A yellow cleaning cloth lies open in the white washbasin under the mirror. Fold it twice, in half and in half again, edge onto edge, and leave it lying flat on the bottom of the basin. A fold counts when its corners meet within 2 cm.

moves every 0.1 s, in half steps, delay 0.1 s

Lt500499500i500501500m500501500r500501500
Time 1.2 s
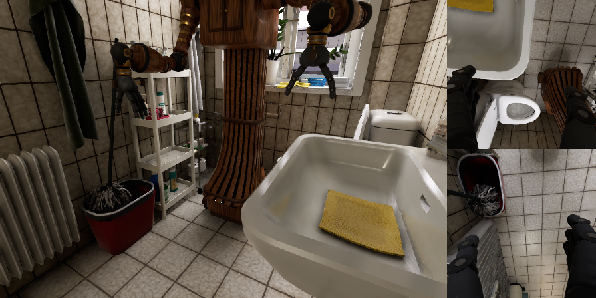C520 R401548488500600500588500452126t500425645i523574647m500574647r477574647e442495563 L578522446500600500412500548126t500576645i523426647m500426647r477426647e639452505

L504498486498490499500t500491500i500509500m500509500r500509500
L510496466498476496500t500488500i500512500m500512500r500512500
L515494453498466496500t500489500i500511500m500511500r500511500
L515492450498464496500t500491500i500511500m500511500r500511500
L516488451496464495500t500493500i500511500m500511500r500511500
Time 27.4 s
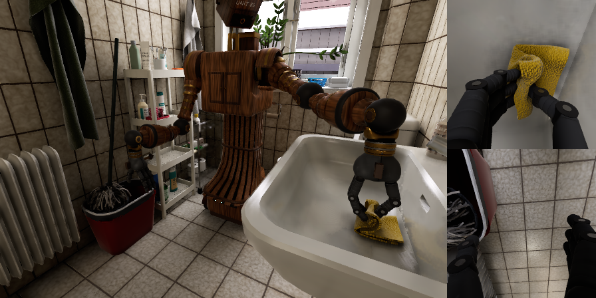C520 R401636488500600500588500452126t500425645i523574647m500574647r477574647e442584563 L594585363499599485586493450011t500515645i523489646m500487647r477489647e582526457

hold
hold
Lt500510500i500490501m500491500r500491500
Lt500520501i500490500
Lt500520501i500490500m500490500r500491500
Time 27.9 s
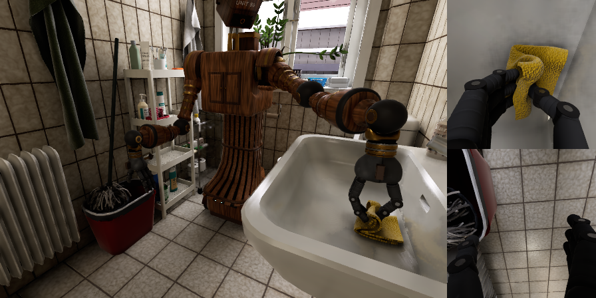C520 R401636488500600500588500452126t500425645i523574647m500574647r477574647e442584563 L594586363500599485586493450022t500521646i523483647m500482647r477484647e582525457

Lt500521500i500489500m500489500r500490500
Lt500518499i500488500m500490500r500489500
Lr500490500
hold
hold
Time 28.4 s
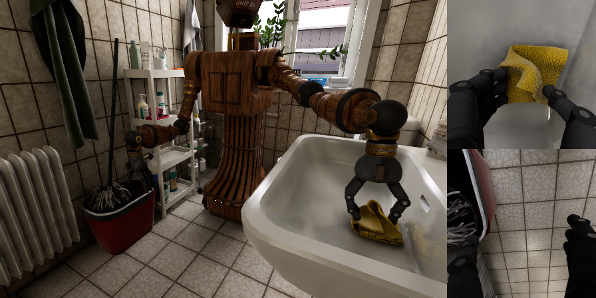C520 R401636488500600500588500452126t500425645i523574647m500574647r477574647e442584563 L594586363500599485586492450057t500544645i523470646m500469647r477471647e582525457

hold
hold
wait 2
L503496499500498493500t500492500i500498500m500498500r500498500
L504494498501498484500t500495500i500502500m500503500r500503500
L503494495500498481500t500482498i500509499m500510498r500510498
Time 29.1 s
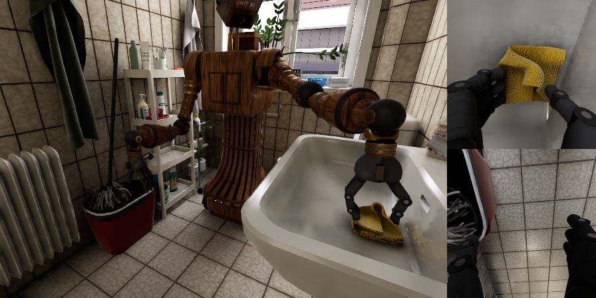C520 R401636488500600500588500452126t500425645i523574647m500574647r477574647e442584563 L595585363506599485586488451056t500542645i523468646m500469647r477469647e581525457

L503494495499498483500t500472494i500517497m500518496r500517496
L507496497500500486500t500473493i500517496m500517496r500516496
L507498497497500489500t500483496i500513498m500512498r500512498
L507496497496500491500t500513504i500486503m500484503r500484503
L507498497496500491500t500518505
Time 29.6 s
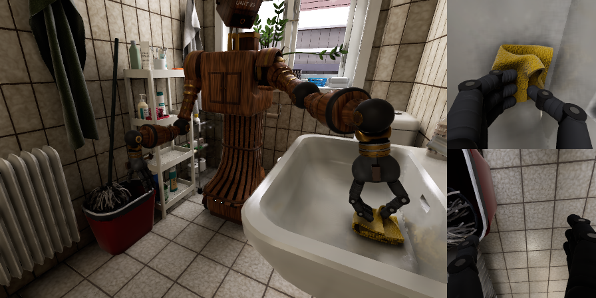C520 R401636488500600500588500452126t500425645i523574647m500574647r477574647e442584563 L596584361518597483584476452016t500518641i523484644m500485644r477485644e578527457

L508496495497500493500i500483502
L508498495497500493500
L510498495497498493500
L509498496498500496500r500499500
L507496497499500497500
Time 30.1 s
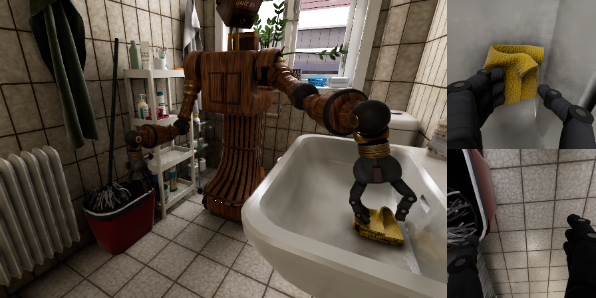C520 R401636488500600500588500452126t500425645i523574647m500574647r477574647e442584563 L599584360524595481583470453049t500534645i523467646m500467647r477467647e578527457

hold
hold
hold
L497504501t500492500i500508500m500509500r500508500
L494508501501500498500t500488500i500512500m500512500r500512500
L496508502499500497500t500488500i500512500m500512500r500512500
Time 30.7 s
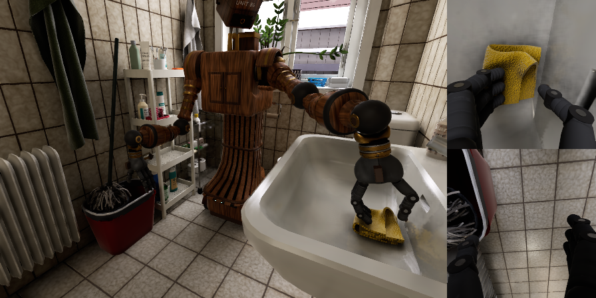C520 R401636488500600500588500452126t500425645i523574647m500574647r477574647e442584563 L599584360525595481583469453043t500532645i523470646m500471647r477470647e577526456

L500504500t500494500i500503500m500501500r500503500
L503504499498500499500t500492498i500504499m500505499r500504499
L503502499499500497500t500497500i500503500m500504500r500503500
L506502499t500493498i500504499m500505499r500504499
L504502498498500499500t500483494i500509498m500510497r500509498
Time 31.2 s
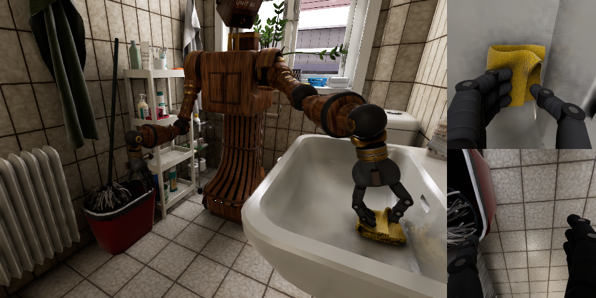C520 R401636488500600500588500452126t500425645i523574647m500574647r477574647e442584563 L599586360527594481582467453023t500521644i523480646m500481647r477480646e577527456

L504502498498500499500t500499500i500500501m500501500r500501500
L506502499t500492498i500504499m500505499r500505499
L504500498499500497500t500507503i500499501m500497501r500498501
L504498498m500498501r500499501
L504498498498500499500
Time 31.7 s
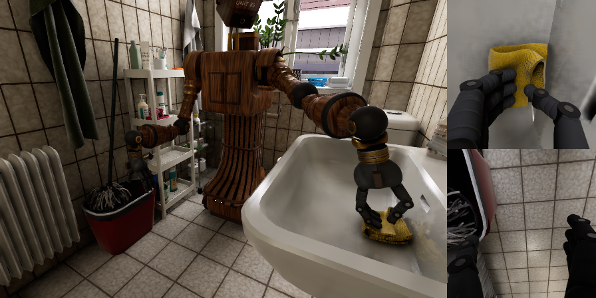C520 R401636488500600500588500452126t500425645i523574647m500574647r477574647e442584563 L600586359529594480581465454012t500514643i523484646m500485646r477484646e576526456

L506500499498500499500
hold
hold
hold
L500500504502500501500
L498502511502500504500
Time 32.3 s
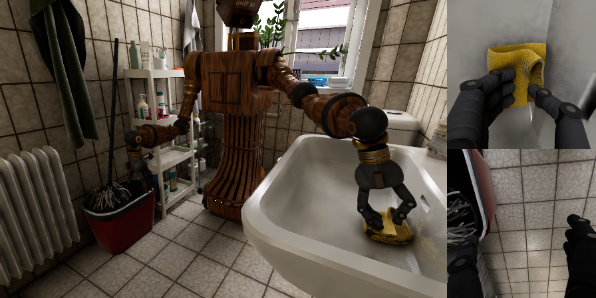C520 R401636488500600500588500452126t500425645i523574647m500574647r477574647e442584563 L601586359529593479581464454018t500519644i523483646m500483646r477483646e577526456

L494502517504500505500
L490500524507500504500
L490498527508498505500r500499500
L491498525508498505500r500499500
L492498521507500507500
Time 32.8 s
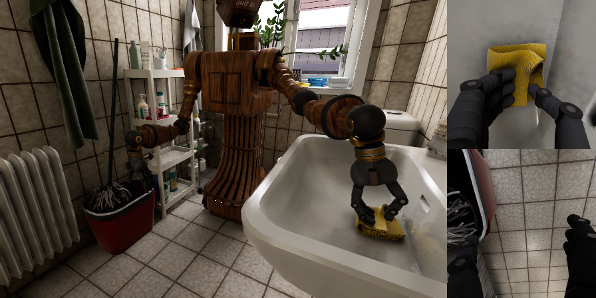C520 R401636488500600500588500452126t500425645i523574647m500574647r477574647e442584563 L599586364525595484583470453018t500519644i523483646m500483646r477483646e580534459

L494496517507500507500
L497484512506500506500
L499472509501500506500
L501464510499500506500
L503466514499502506500
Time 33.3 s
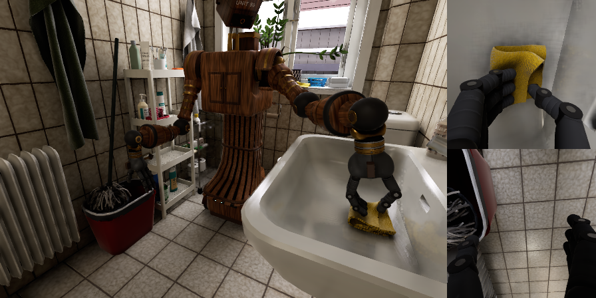C520 R401636488500600500588500452126t500425645i523574647m500574647r477574647e442584563 L597582368519597488584477452018t500519644i523483646m500483646r477483646e584536461

L506472513499502506500
L508482514501500506500
L504490509
hold
hold
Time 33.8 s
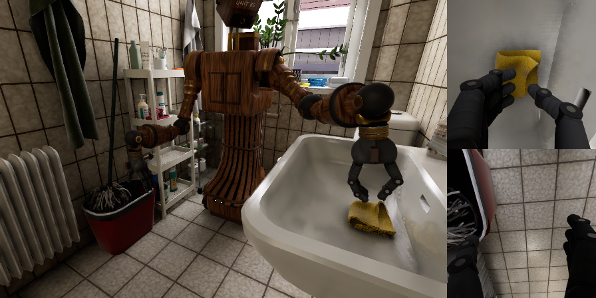C520 R401636488500600500588500452126t500425645i523574647m500574647r477574647e442584563 L598577371515598488585481451018t500519644i523483646m500483646r477482646e588538462

Lt500512500i500508500m500509500r500508500
Lt500524502i500514496m500514496r500513497
Lt500527502i500515495m500514495r500514496
Lt500527500i500512495m500510496r500511496
Lm500505498
hold
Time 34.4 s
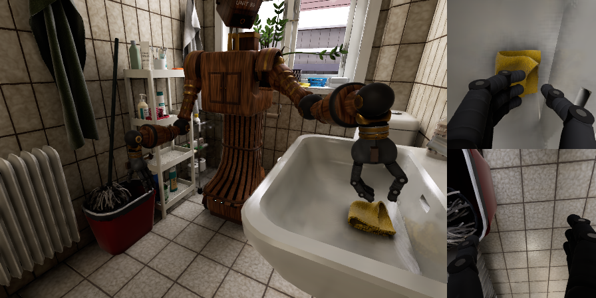C520 R401636488500600500588500452126t500425645i523574647m500574647r477574647e442584563 L598577371515598488585481451031t500546646i523499642m500498642r477497643e588537462

Lt500506499
hold
hold
L486506492500500512500
L471516482502500523500
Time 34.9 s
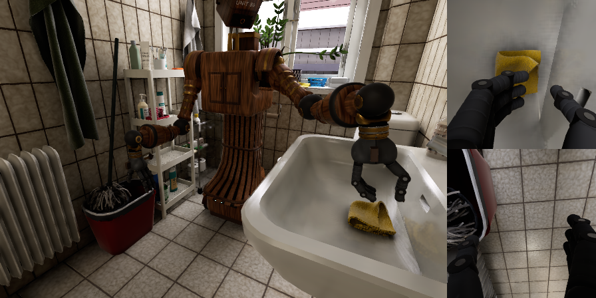C520 R401636488500600500588500452126t500425645i523574647m500574647r477574647e442584563 L597578371512599488586484451037t500554645i523501641m500499642r477499642e587536462

L471524479502502523500
L475530484503502518500
L482534491503500511500
L492534495501500506500
L497530498
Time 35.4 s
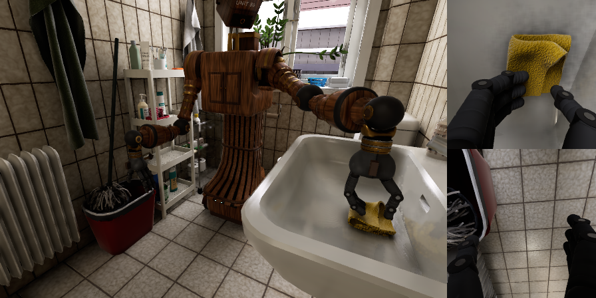C520 R401636488500600500588500452126t500425645i523574647m500574647r477574647e442584563 L591585367497600491587498450037t500554645i523501641m500499642r477499642e583528458

L498522499
L500512500
hold
L500502500
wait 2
L500504500501500503500
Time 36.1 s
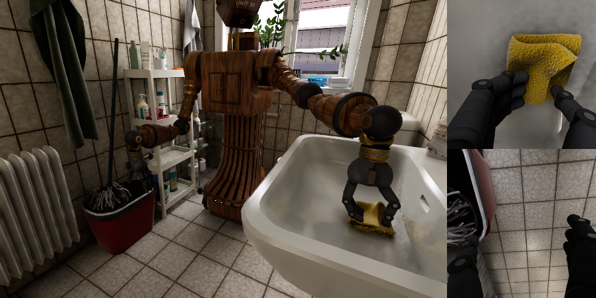C520 R401636488500600500588500452126t500425645i523574647m500574647r477574647e442584563 L591589367497600491587498450037t500554645i523501640m500500642r477499642e581527457

hold
hold
hold
Lt500489500
Lt500473500
Lt500475501
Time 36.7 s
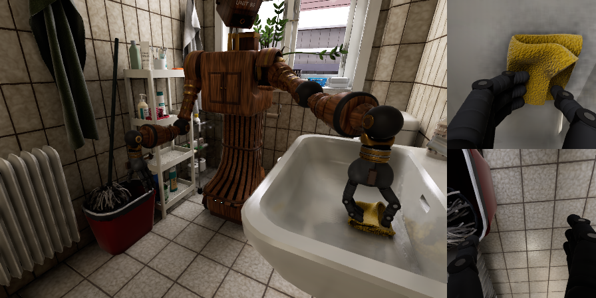C520 R401636488500600500588500452126t500425645i523574647m500574647r477574647e442584563 L591589367496600491587499450033t500550645i523502640m500500642r477499642e581525457

Lt500478500
Lt500479499
hold
hold
hold
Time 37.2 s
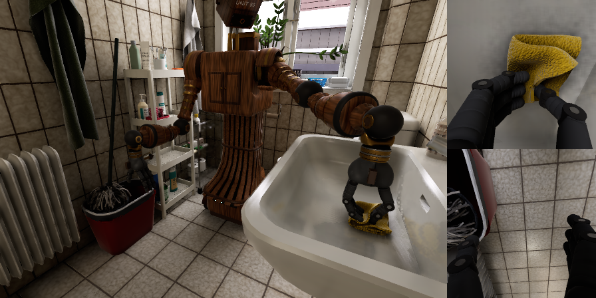C520 R401636488500600500588500452126t500425645i523574647m500574647r477574647e442584563 L591589367496600491587499450007t500523646i523502640m500498642r477499642e581525457

hold
hold
L504500500498500496500
L507494500495500492500
L511496497495500490500
L514498497493498489500
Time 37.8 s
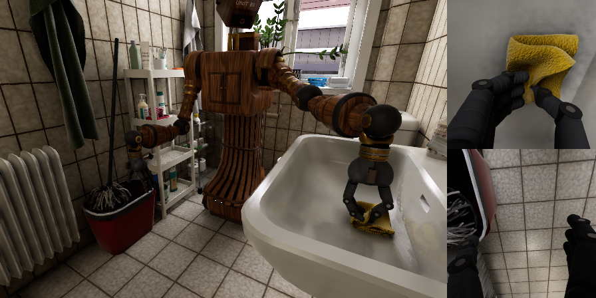C520 R401636488500600500588500452126t500425645i523574647m500574647r477574647e442584563 L592588367500599489586494450004t500520646i523501641m500498642r477499642e583531459

L513500499493498489500
L511502497495500490500
L511504497496500491500
L508504498497500493500
L506502499
